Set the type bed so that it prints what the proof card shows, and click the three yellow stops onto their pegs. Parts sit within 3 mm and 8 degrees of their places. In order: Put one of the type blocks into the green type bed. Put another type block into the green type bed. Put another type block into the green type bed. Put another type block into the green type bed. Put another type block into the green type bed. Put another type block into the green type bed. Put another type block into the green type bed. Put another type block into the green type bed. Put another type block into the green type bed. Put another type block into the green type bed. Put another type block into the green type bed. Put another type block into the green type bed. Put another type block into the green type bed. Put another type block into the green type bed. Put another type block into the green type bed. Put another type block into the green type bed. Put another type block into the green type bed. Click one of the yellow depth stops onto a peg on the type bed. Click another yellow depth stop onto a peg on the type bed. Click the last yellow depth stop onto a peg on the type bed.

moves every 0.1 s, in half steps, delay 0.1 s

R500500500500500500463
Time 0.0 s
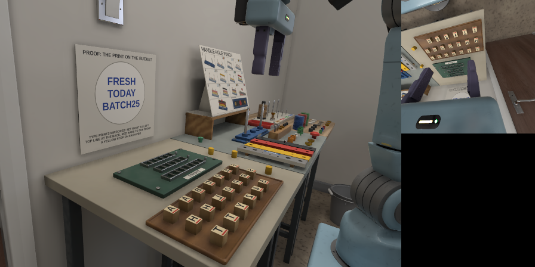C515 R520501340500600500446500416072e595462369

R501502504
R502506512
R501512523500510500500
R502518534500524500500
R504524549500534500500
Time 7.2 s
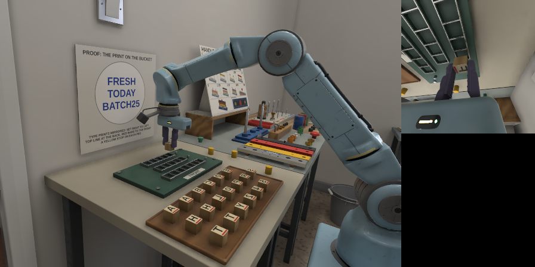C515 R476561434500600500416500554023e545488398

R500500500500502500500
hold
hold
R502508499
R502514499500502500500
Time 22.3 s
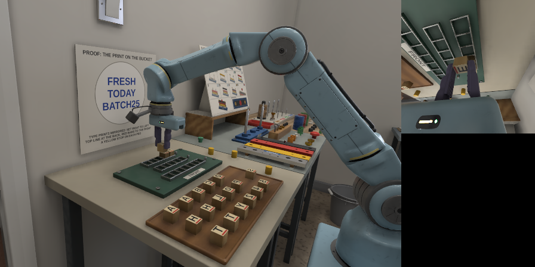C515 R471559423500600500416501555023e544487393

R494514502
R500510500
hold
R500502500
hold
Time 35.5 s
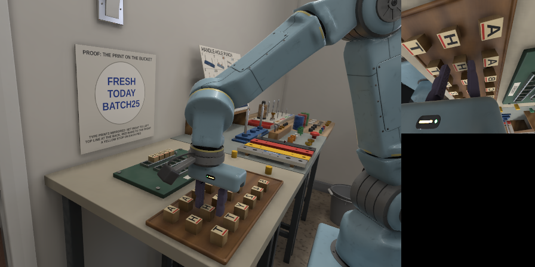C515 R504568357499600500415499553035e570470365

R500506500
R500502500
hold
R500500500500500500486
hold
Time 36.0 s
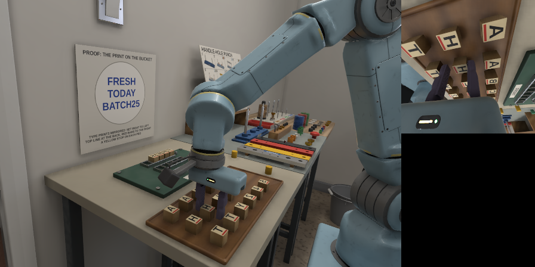C515 R504569356499600500415499553035e569470365

hold
hold
R500500500500500500497
hold
hold
R500490500
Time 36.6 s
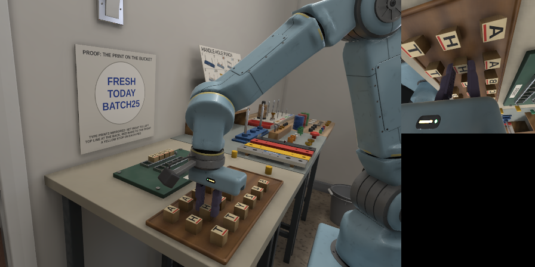C515 R504569357499600500415499553023e569470365

R500480500
R497464505
R489456514
R474458537
R457466558
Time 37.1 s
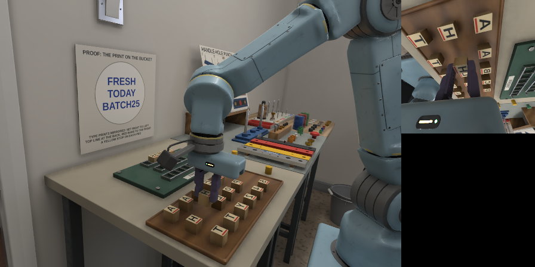C515 R502561359499600500415499553023e572469366

R445482576
R441494582
R439500583500502500500
R439500583500502500500
R437502585
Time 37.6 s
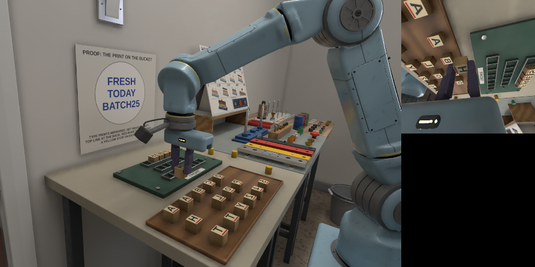C515 R487557380500600500416500554023e563473372

R439502583
R439500583
R439502583
R442502578
R447504574
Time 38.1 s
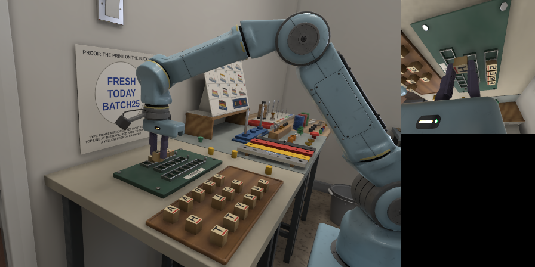C515 R471558402500600500416500554023e548483381

R457510558500502500500
R470516540
R485518520
R495516507
R500512500
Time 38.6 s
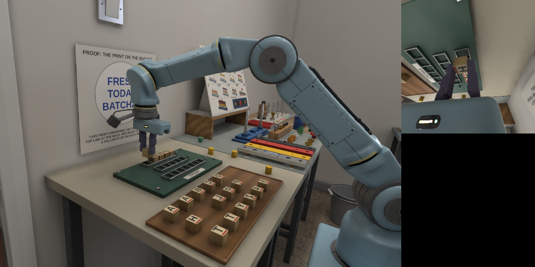C515 R462561413500600500416500555023e538493389

R502506499
hold
R500500500
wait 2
R500508500
R500516500501500502500
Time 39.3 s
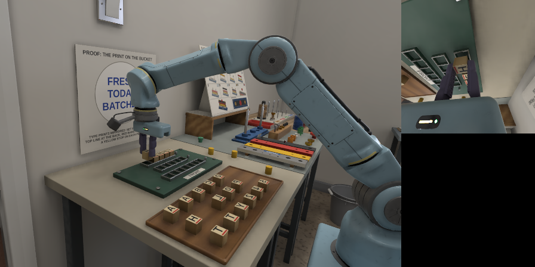C515 R463562413500600500416500555023e538493389

R500518500
R500516500
R500516500e498502510
R500514500
hold
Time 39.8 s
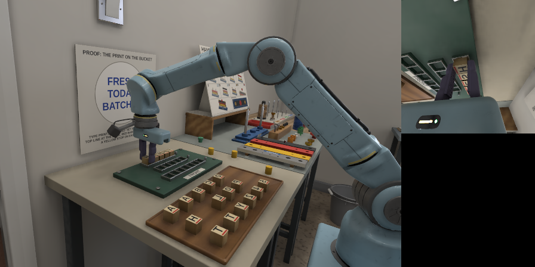C515 R463567413499600500416499554023e537493390

hold
hold
R500500500500500500512
hold
hold
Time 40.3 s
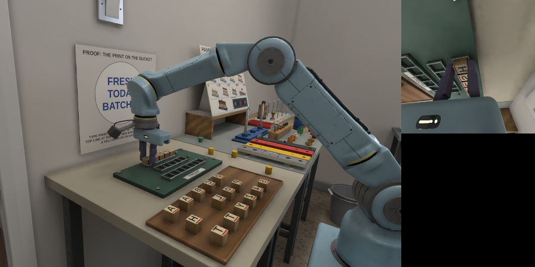C515 R463567413499600500416499555030e537493390

hold
R498498501
R497494500
R497486500
R500472500
R513468487
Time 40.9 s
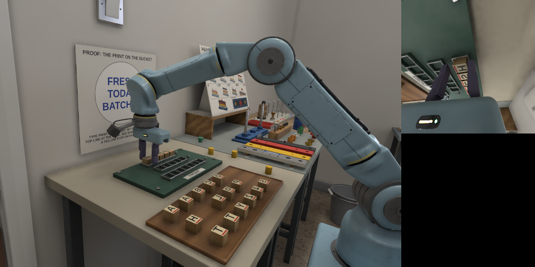C515 R462567413499600500416499555035e537493390

R532472461
R549480440
R560488428
R568496419499498498500
R568498416
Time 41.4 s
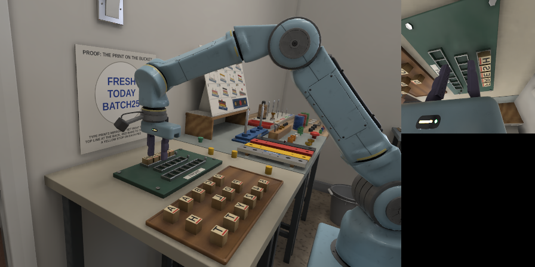C515 R472560402499600501416499555035e547483383

R568498416
R565498418
R568500419
R568500419
R568500419
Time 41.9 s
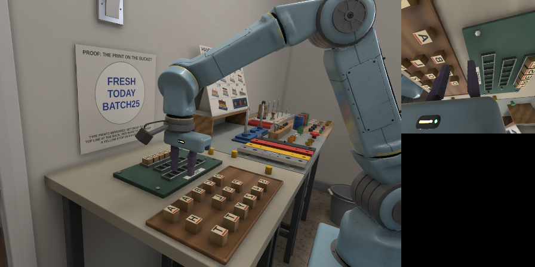C515 R490560379499600500416499554035e563472373

R567500417
R565500418500498500500
R561500427
R553504436
R542508450
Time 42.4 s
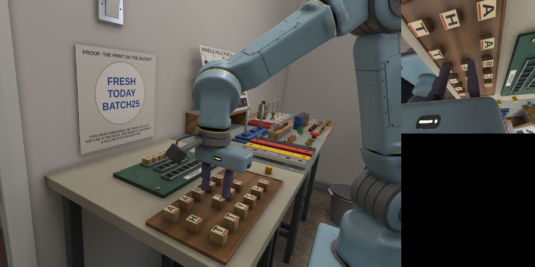C515 R508560358499600500415499553035e577467367

R524512470
R511514488
R502514496
R500510500
R500506500
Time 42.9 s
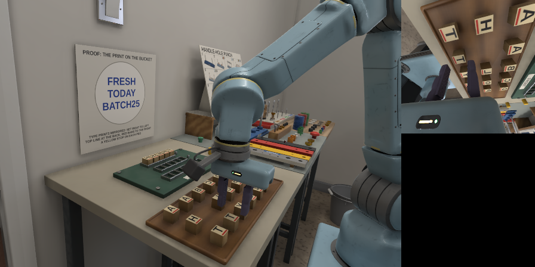C515 R514563350499600500415499553035e580466365

hold
hold
hold
R502506499502500499500
R503514497
R505522496
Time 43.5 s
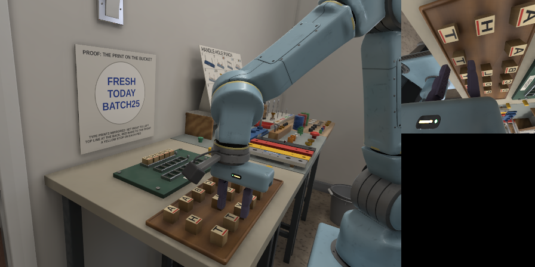C515 R514564350500600500415500553035e579466365

R503524497
R502518499
R502512499
hold
hold
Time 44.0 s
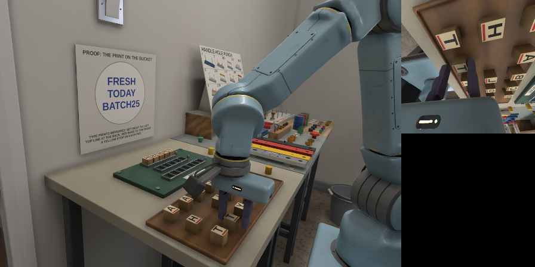C515 R515569350500600501415500553035e577467364

R500500500500500500486
hold
hold
hold
R500500500500500500497
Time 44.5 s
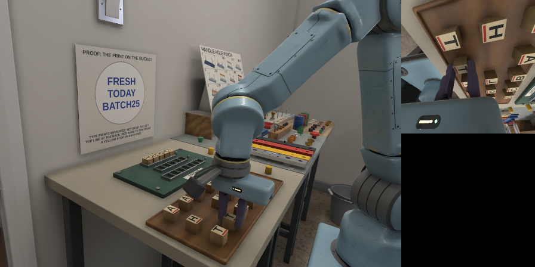C515 R515569350500600501415500553023e576467364

hold
hold
R500490500
R501478502
R498464507
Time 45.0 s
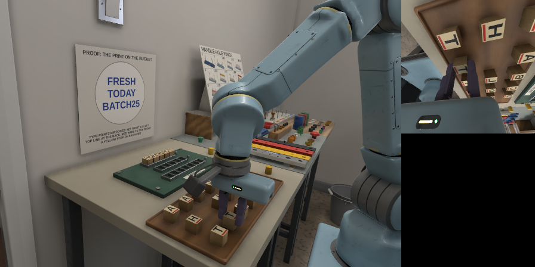C515 R515568350500600501415500553023e577467364

R493458516
R483458542
R474464570
R467480586
R465494593500502500500
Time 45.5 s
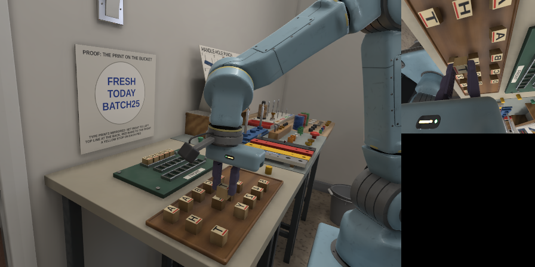C515 R511558361500600501415500553023e581465368

R463500600
R463500597
R462500598
R463502597
R464502599
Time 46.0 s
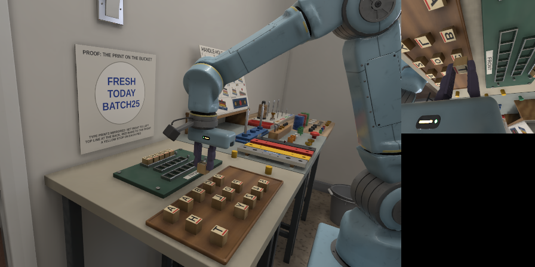C515 R501557387500600500416500554023e573468374

R463500597
R462500598
R464500599
R467502592500502500500
R469504585
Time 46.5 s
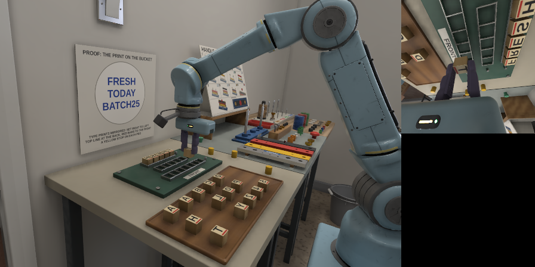C515 R491557414500600500416500554023e561474384

R475510564
R483514545
R490518526
R496518508
R500510500
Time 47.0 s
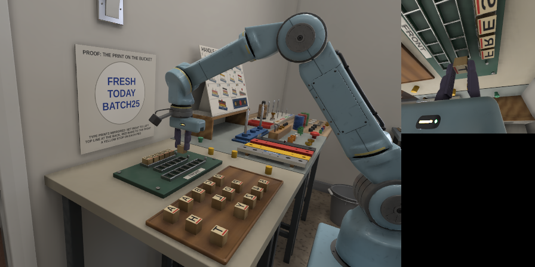C515 R486561427500600500416500554023e553480392

R500506500
hold
hold
hold
R500508497
R500516497
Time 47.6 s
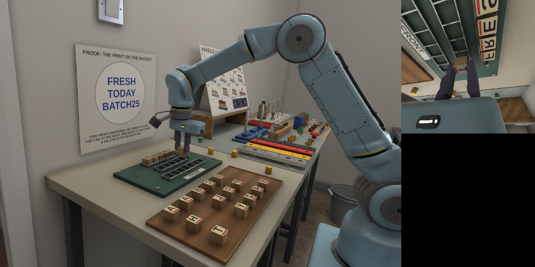C515 R486562427500600500416500554023e553481392

R500520500
R500518500
R500516500
R500514500
hold
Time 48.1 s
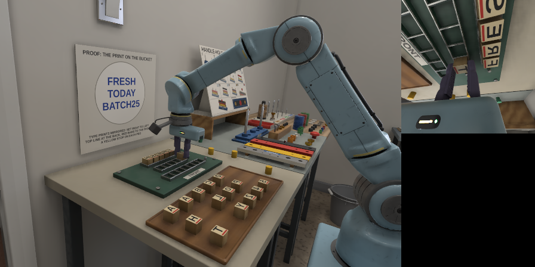C515 R486567427500600500416500554023e551482392

hold
hold
R500500500500500500512
hold
hold
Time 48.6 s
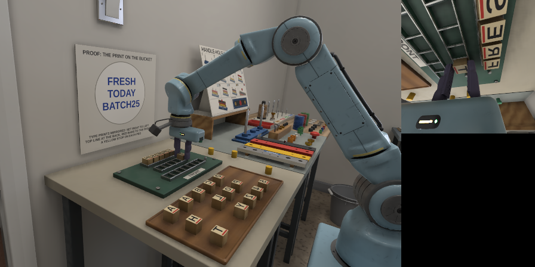C515 R486567427500600500416500554032e551482392

hold
R498498501
R498494501
R498486501
R499472498
R509466482
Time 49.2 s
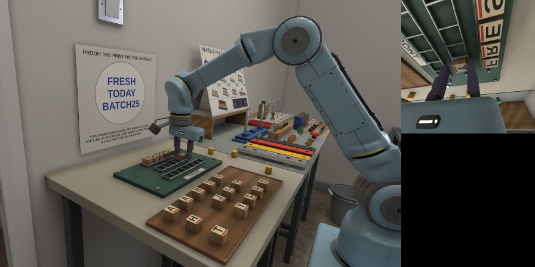C515 R486566427500600500416500554035e551482392

R526472459
R539480434500498500500
R549490421
R554496412
R557498409
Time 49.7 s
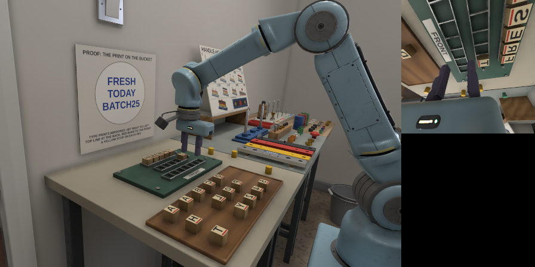C515 R493560415500600501416500554035e561474385

R554498412
R556500410
R553500413
R549500421
R542504432
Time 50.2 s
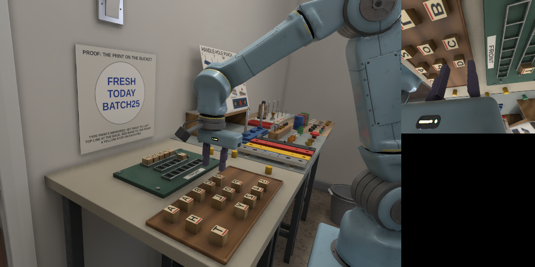C515 R508560390500600501416499554035e577467375

R532508448
R521512465
R509514485
R502514496500498500500
R500510500
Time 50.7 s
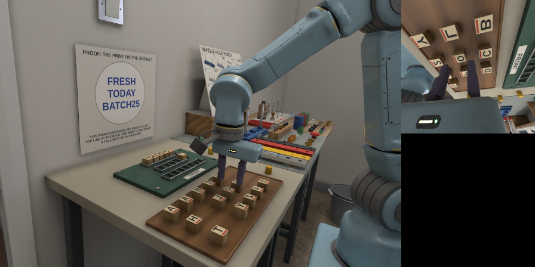C515 R516562378500600500416500554035e583465372

hold
hold
hold
R502508499
R503516497
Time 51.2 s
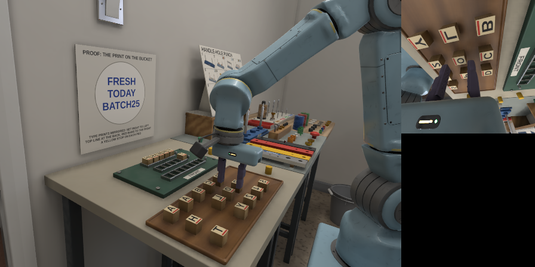C515 R516564378500600501415499553035e582465372

R503522497
R502522499
R502518499
R503512500
hold
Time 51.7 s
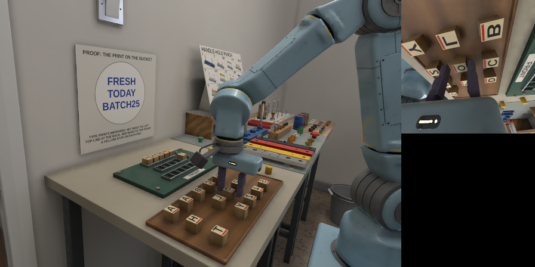C515 R517569377500600501415500553035e579466372

hold
R500500500500502500486
hold
hold
hold
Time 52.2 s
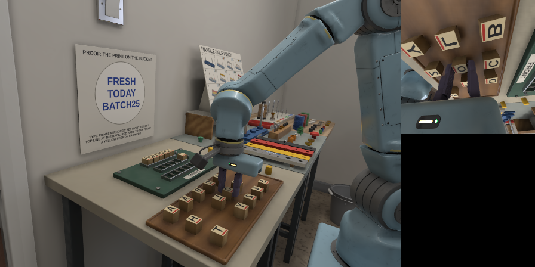C515 R517569378500600501416500554024e579466372

R500500500500498500496
hold
hold
R502492499
R500480500
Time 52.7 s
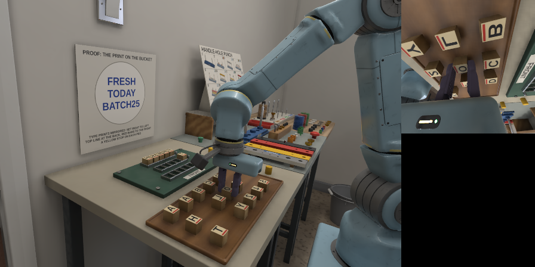C515 R517569378500600501415500553023e579466372

R495466504
R490458513500502500500
R475458533
R459466554
R448482569
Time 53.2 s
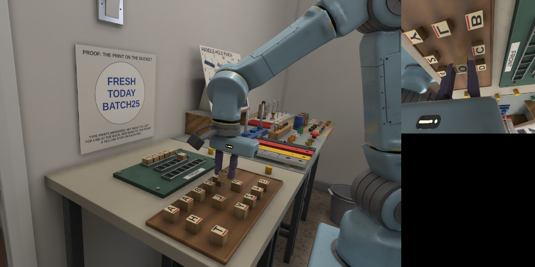C515 R513559383500600501416499554023e582465373

R441492577
R438500579
R438502579500502500500
R440500578
R441500577
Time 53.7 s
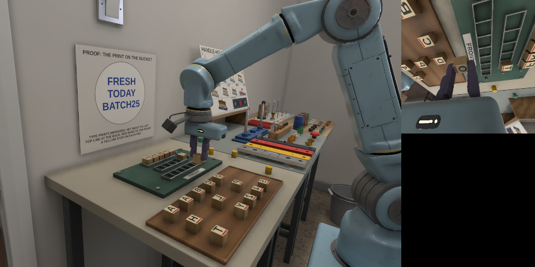C515 R497558403500600500416500554023e568470379

R444502574
R449506567
R461512553
R474516537
R485516520
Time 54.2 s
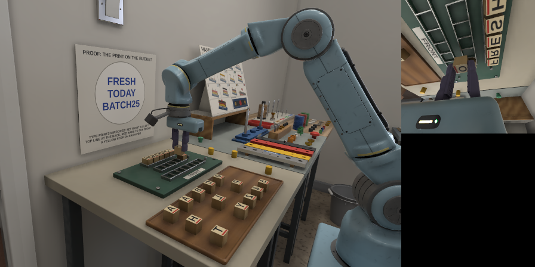C515 R484559420500600500416500554023e554479388

R495514507
R500510500
R502508499
hold
hold
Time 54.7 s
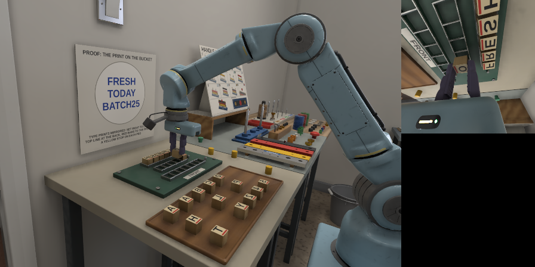C515 R483562422500600500416500554023e551481389

hold
R500506500e499502508
R500514500499500498500
R500520500
R500518500
R500514500
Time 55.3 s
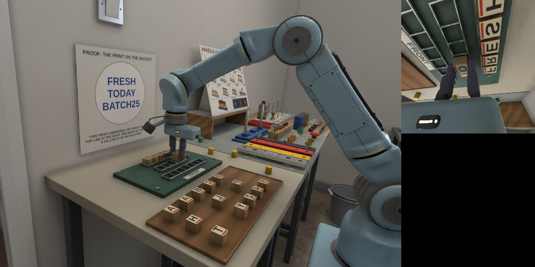C515 R483565422501600500416501554023e551482391

R500512500
R500508500
hold
hold
R500500500500500500512
hold
